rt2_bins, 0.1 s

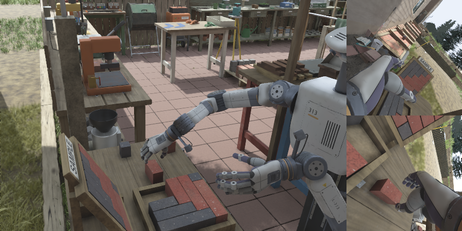R 536 -478 109, -5 -40 -91, 99 -12 0, 62, tips 14 8 124, 21 85 125, 4 85 125, -13 86 121, -28 88 109. L 562 -4 377, 43 -89 -16, -90 -44 3, 96, tips 15 12 123, 21 -106 124, 4 -106 125, -13 -107 122, -28 -104 102. Base. Camera 1086 492 887, -49 -74 -45, -84 54 4

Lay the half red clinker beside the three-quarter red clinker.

0 128 128 128 128 128 128 89 128 128 128 128 128 128 128 128 128 128 128 128 128 128 128 128 128 128 128 128 128 0 128 128 128 128 128 128 128 128 128 128 128 128 128 128 128 128 128 128
